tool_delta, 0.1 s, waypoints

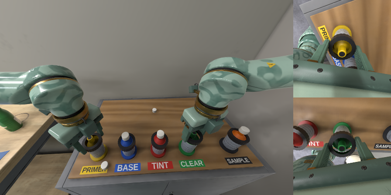R 160 307 185, 0 100 0, 95 0 32, 58. L -184 318 168, 0 100 0, 45 0 89, 58. Base. Camera 419, 0 62 79, 100 0 0

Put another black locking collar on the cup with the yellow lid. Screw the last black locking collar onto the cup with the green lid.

R500500502500500500490 L500500500500500500490 B500500500
